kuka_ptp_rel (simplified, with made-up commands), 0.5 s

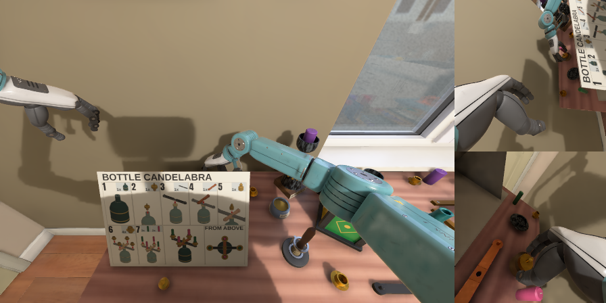R joints 86 8 -77 60 83 -55 -25, 619 47 42, 0 0 -100, 33 94 0, 45, tips 15 17 124, 21 77 126, 4 77 125. L joints 85 68 -33 106 85 -89 -20, 541 376 314, 23 23 -95, -70 71 0, 50, tips 15 -14 125, 21 -79 125, 4 -80 125. Torso joints 171. Base. Head 0 39. Camera 215 0 512, 77 0 -63, 0 -100 0

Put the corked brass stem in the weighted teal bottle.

R: PTP_REL {A1 -0.09, A2 -0.04, A3 0.02, A4 -0.09, A5 -0.04, A6 0.04, A7 -0.08}
R: GRIP(34.0)
R: SET_thumb({thumb_x -0.1, thumb_y 6.4, thumb_z 0.0})
R: SET_index({index_x 0.0, index_y -5.2, index_z 0.0})
R: SET_middle({middle_x 0.0, middle_y -5.4, middle_z -0.7})
